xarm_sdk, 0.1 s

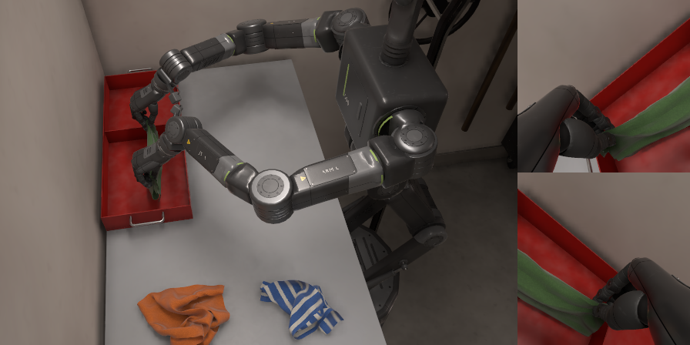R 624 -221 137, 5 1 -100, 100 6 5, 0, tips 16 41 125, 22 53 126, 2 49 125, -13 47 121, -27 49 109. L 626 -20 138, 6 0 -100, -100 8 -6, 0, tips 16 -39 125, 22 -52 126, 4 -49 126, -13 -47 122, -28 -49 109. Base. Camera 488 869 1234, -12 -61 -79, -98 18 0
right.set_servo_cartesian([623.9, -221.0, 137.2, 177.4, -0.1, 93.7])
right.set_gripper_position(0)
right.move_thumb(15.7, 40.7, 124.9)
right.move_index(22.1, 53.0, 126.5)
right.move_middle(2.4, 48.7, 124.6)
right.move_ring(-12.9, 47.3, 121.3)
right.move_little(-27.1, 48.9, 109.5)
left.set_servo_cartesian([625.9, -20.1, 137.9, -176.8, 0.0, -94.5])
left.set_gripper_position(0)
left.move_thumb(15.6, -38.7, 125.3)
left.move_index(21.6, -52.1, 126.2)
left.move_middle(4.1, -49.5, 126.3)
left.move_ring(-12.9, -46.8, 121.9)
left.move_little(-27.5, -49.0, 109.4)
base.move(0.0, 0.0, 0.0)

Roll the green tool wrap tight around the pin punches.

right.set_servo_cartesian([622.1, -221.5, 124.7, 177.4, -0.1, 93.7])
right.move_thumb(20.7, 82.5, 99.5)
right.move_index(18.1, 25.8, 112.7)
right.move_middle(4.9, 38.6, 118.9)
right.move_ring(-12.9, 47.2, 121.3)
right.move_little(-27.5, 49.3, 109.5)
left.set_servo_cartesian([624.3, -19.6, 124.6, -176.9, 0.0, -94.5])
left.move_thumb(21.1, -82.3, 99.9)
left.move_index(18.6, -26.1, 113.2)
left.move_middle(5.4, -36.0, 118.7)
left.move_ring(-12.9, -46.7, 121.9)
left.move_little(-27.2, -49.1, 109.4)
